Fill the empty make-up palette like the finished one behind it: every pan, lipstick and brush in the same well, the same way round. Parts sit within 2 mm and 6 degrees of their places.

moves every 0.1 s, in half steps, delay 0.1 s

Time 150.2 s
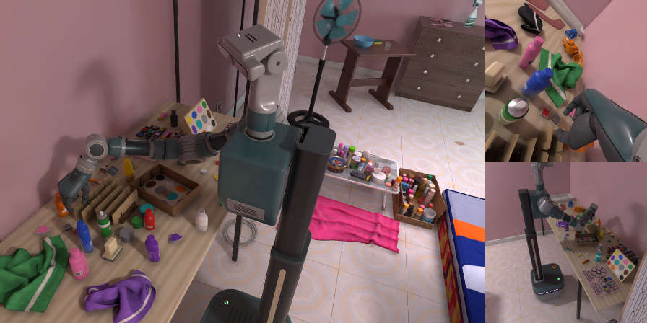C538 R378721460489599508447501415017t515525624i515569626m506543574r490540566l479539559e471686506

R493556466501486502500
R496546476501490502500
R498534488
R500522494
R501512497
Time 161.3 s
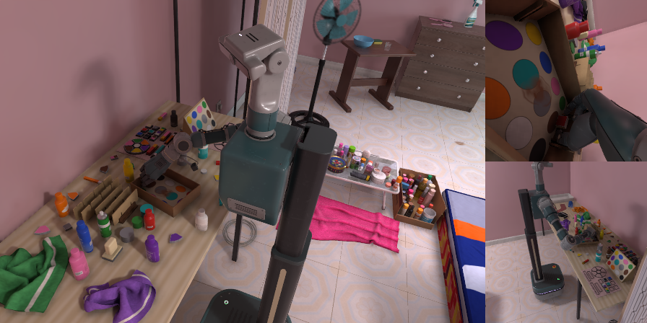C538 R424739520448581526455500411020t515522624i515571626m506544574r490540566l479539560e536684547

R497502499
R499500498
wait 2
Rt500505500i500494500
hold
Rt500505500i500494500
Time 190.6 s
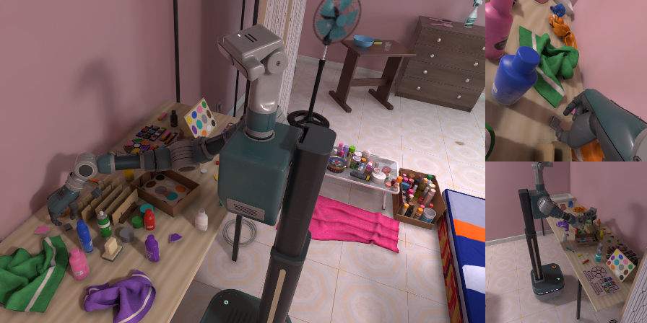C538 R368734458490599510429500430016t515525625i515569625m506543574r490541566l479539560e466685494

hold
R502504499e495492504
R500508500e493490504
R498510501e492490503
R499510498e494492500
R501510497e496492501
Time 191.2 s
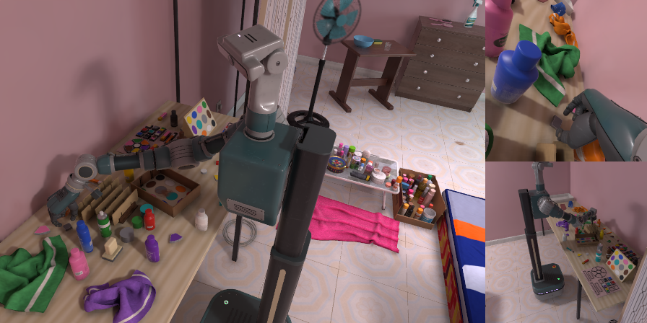C538 R367736458490599510429500430016t515525625i515569625m506543574r490541566l479539560e466684495

R502510499e496494501
R502510499e496494501
R502512499e496494501
R502512499
R502510499
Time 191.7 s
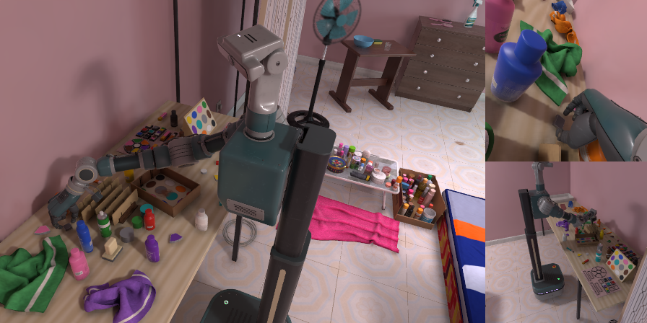C538 R367739458490599510429500430016t515525625i515569625m506543574r490541566l479539560e465683496

R503510497
R503510497e497494497
R501512497e497492497
R500510500e494490500
R502498499e499498496
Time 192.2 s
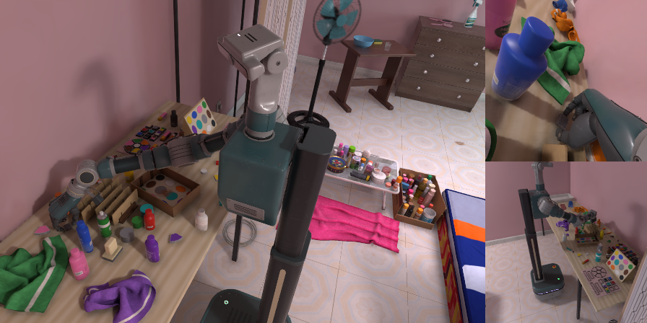C538 R367742458490599510429500430017t516525625i515569625m506543574r490541566l479539560e465682495

Rt499500500
hold
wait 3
Rt500502500
R503498497t501506500i500495500
R505498496t500506500
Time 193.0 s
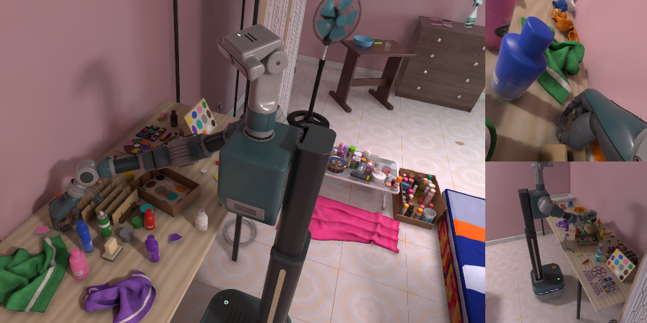C538 R367742458490599510429500430016t515525625i515569625m506543574r490541566l479539560e465682495

Rt500506500i500495500
Rt500502499i500498499
Rt501506498i501494498m500500498r500500499l500500499
Rt501507498i501492498m500500497r500500497l500500497
Rm500500497
Rm500500497r500500497l501500497
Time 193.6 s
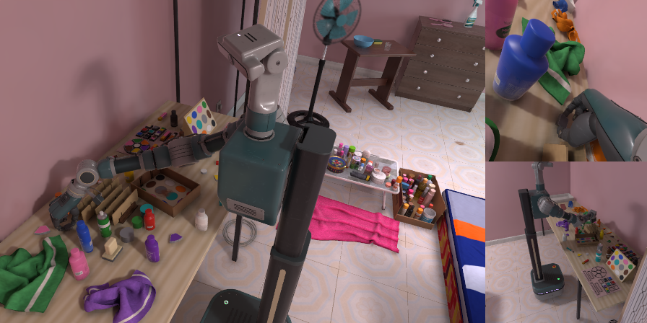C538 R367742458490599510429500430010t515530624i516565625m506544572r490540564l479539558e465682496

Rm500500497r500500497
Rm500500497r500500497l500500498
hold
Rm500500497r500501497l500500498
R501496497
R501484497
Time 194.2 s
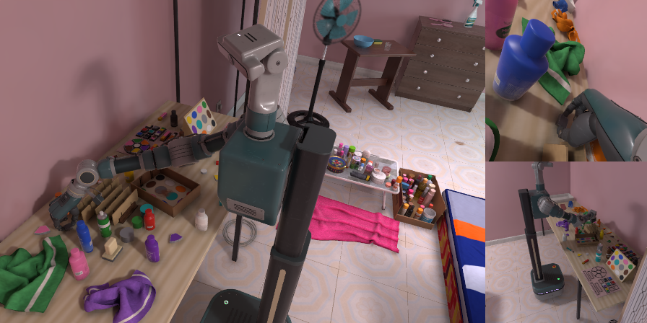C538 R367742458490599510429500430010t515530624i516564625m506544568r490541560l479540554e465682496

R503468497m500501498r499501499l500501499
R504450501500502500500
R507434502500506500500
R515416506500514500500
R525408511500524500500
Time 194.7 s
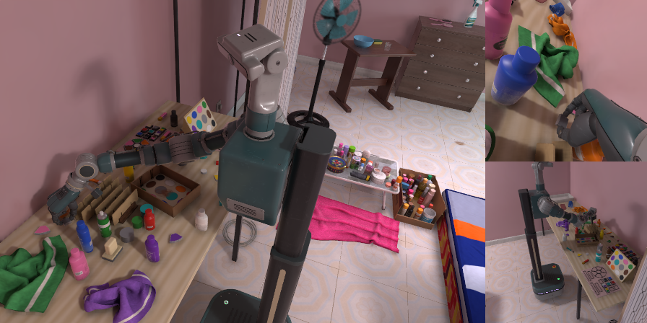C538 R368732458490599511428500431010t515530624i516564625m506545565r490542558l478541553e465681499

R539418521500540500500
R549436528500554500500
R558458534499562498500
R558472534499564498500
R558480534499564498500
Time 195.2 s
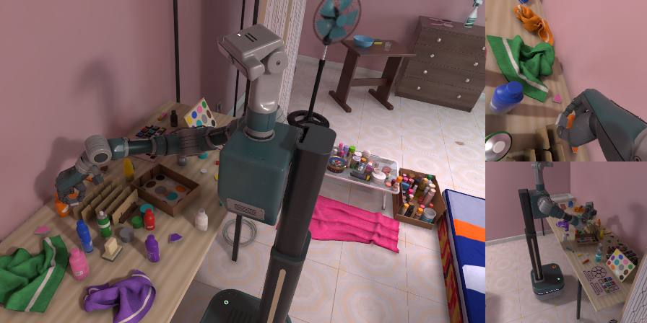C538 R378714464494599513407499462010t515530624i516564625m506545565r490542558l478541553e471682511

R558480534500564500500e519516513
R558480535502564499500
R558482534501562497500
R552482531501558497500
R547484529501552497500
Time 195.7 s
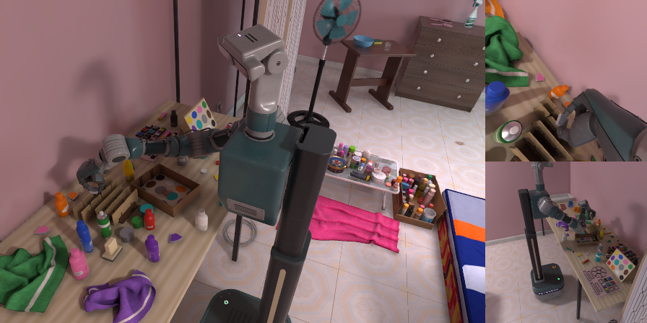C538 R393709474501599514401499517010t515530624i515564625m506545565r490542558l478541553e477687514

R541488522501544497500
R534492518501538497500
R525502513501528497500
R518510509501520497500
R511510503
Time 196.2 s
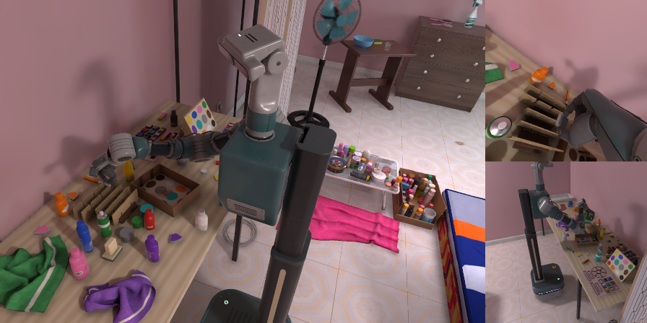C538 R402706480507599512414500552010t515530624i515564625m506545565r490542558l478541553e478689512

R504504499500504500500
hold
R501500497
hold
B504495500
B511485500
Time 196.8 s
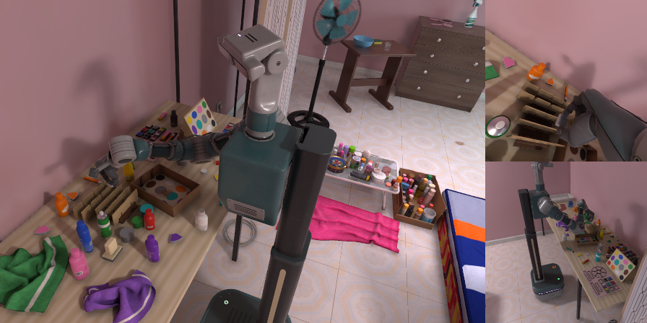C538 R404707481508599512417500556010t515530624i515564625m506545565r490542558l478541553e479690512

B520473501
B527463501
B533456501
B537450501
B540447501
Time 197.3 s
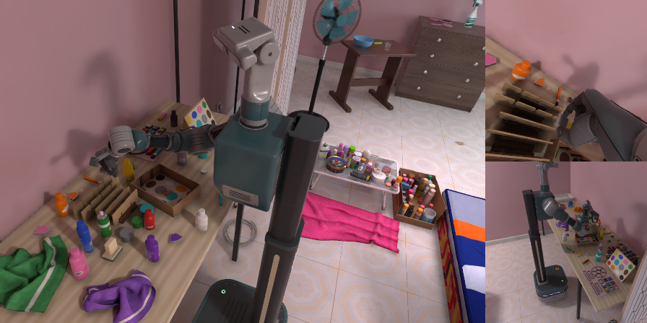C538 R399707497508599512417500556010t515530624i515564625m506545565r490542558l478541553e474690528

B540446502
B539448501
B536452501
B531458501
B525466501
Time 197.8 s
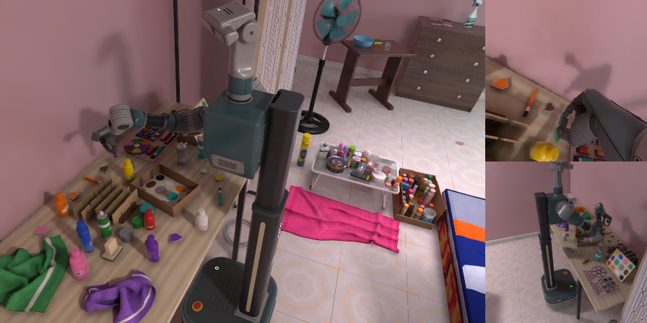C538 R389707529508599511417500555010t515530624i515564625m506545565r490542558l478541553e464690560

B518476501
B510487500
hold
hold
hold
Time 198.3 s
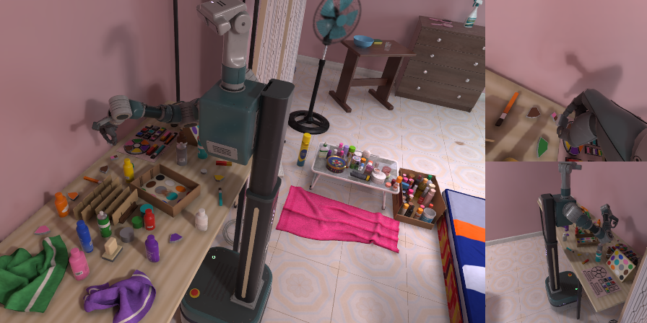C538 R385707541508599512416500555010t515530624i515564625m506545565r490542558l478541553e459690573

hold
hold
hold
hold
hold
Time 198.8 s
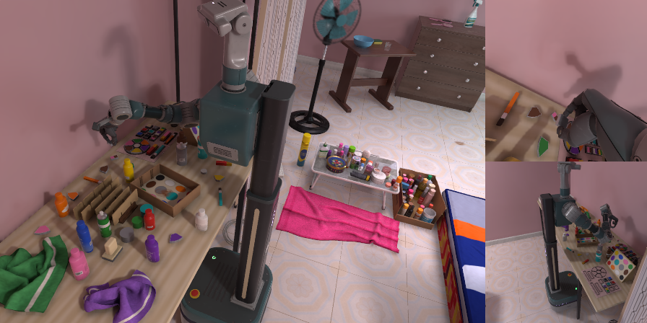C538 R385707541508599512416500555010t515530624i515564625m506545565r490542558l478541553e460690573

R508498510
R515496527
R526494546500502500500
R533494561500504500500
R542492577500506500500
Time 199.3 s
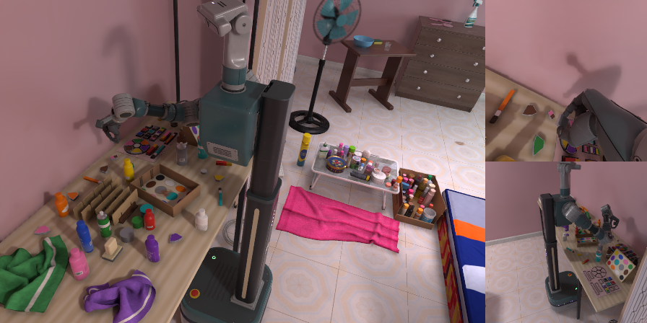C538 R388707546507599512417500555010t515530624i515564625m506545565r490542558l478541553e463691577

R549490589
R555490596500506500500e567492568
R557488597500508500500e569486568
R559490594500510500500
R562488591501510497500
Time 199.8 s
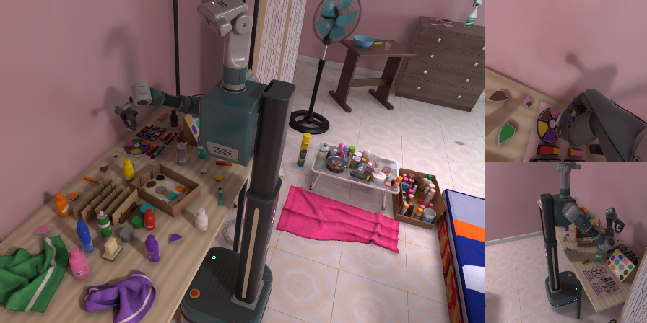C538 R400705569508599511420500560010t515530624i515564625m506545565r490542558l478541553e478690592

R566488590501512497500
R569488587500514500500
R573490585500516500500
R578488582500520500500e590466544
R581488578500522500500
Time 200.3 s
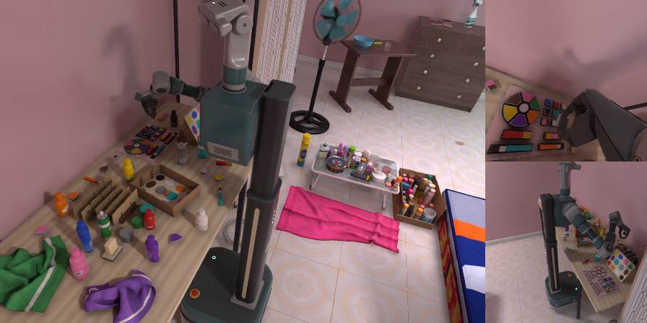C538 R417702592509599510427500568010t515530624i515564625m506545565r490542558l478541553e499686605

R584488575502524499500
R588488570501526497500
R592488566499528498500
R595488563500532500500
R595488559500534500500
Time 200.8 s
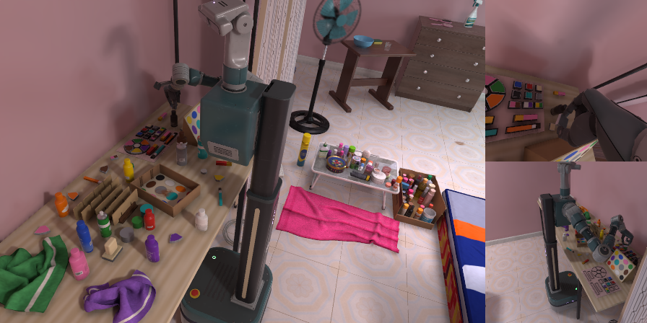C538 R439699611511599508443500582010t515530624i515564625m506545565r490542558l478541553e523675613

R588490549499530498500e587414513
R576492540501526497500e568456496
R575496534502526499500e563510475
R587506539500532500500e565552453
R599518543499536498500
